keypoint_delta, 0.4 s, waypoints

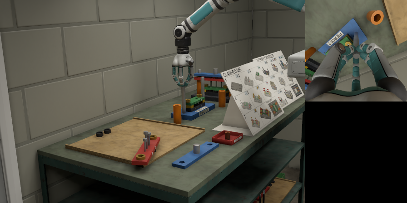R 137 366 1877, -1 100 1, -81 -1 58, 14, tips 0 -14 146, 14 -5 146, 9 12 147, -9 12 147, -14 -4 147. Base. Camera 544, -1 23 97, 100 4 0

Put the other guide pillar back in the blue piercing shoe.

R500511500488499508510500493t500519488i474508481m480476477r519476478l528509479 B500500500
